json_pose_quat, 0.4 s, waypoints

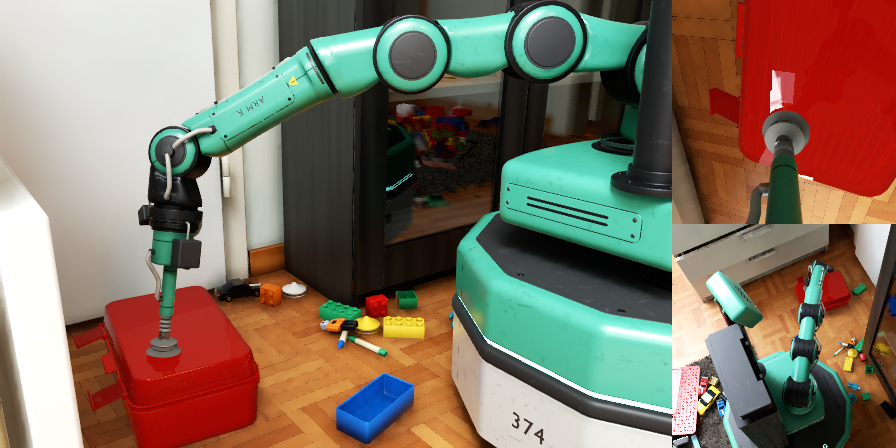R 360 576 103, -18 24 -96, 12 -96 -26, 40. Camera -381 799 548, 78 -53 -33, -56 -83 0
{"arm": {"position": [0.360, 0.576, 0.103], "rotation": [0.127, -0.986, -0.072, 0.080], "gripper": 0.040}}

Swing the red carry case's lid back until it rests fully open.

{"arm": {"position": [0.359, 0.574, 0.103], "rotation": [0.127, -0.986, -0.066, 0.080], "gripper": 0.000}}
